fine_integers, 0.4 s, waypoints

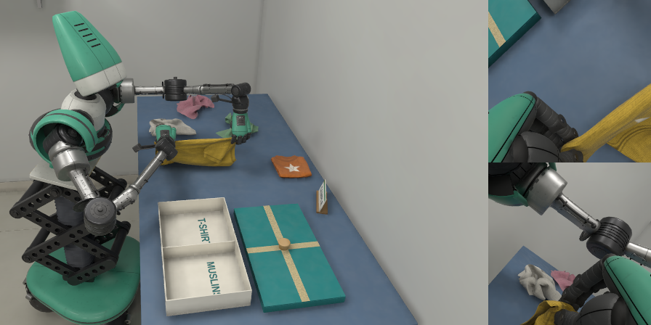R 342 54 143, -13 63 -76, -16 75 64, 0, tips 18 40 125, 22 55 126, 7 53 127, -13 47 122, -28 49 110. L 628 118 137, -11 47 -88, -19 86 48, 0, tips 15 -40 124, 22 -53 126, 3 -48 126, -13 -47 121, -27 -49 109. Base. Camera 652 -1448 990, 1 85 -52, 100 3 7
34234,5376,14270,3031,-28713,-10486,0,1799,4040,12507,2168,5520,12610,747,5323,12670,-1266,4709,12221,-2801,4882,10956,62809,11775,13722,3292,-29741,-7551,0,1524,-3952,12437,2187,-5306,12630,301,-4757,12557,-1281,-4712,12121,-2724,-4910,10905,0,0,0

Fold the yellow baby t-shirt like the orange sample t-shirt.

34566,3407,11968,3141,-28772,-10226,0,2135,8313,9971,1888,3081,11393,486,3871,11845,-1248,4711,12185,-2787,4869,10951,63251,9755,11487,3308,-29890,-7085,0,2120,-7957,10096,1898,-2797,11318,585,-3487,11821,-1278,-4695,12112,-2705,-4943,10927,-13,1,0
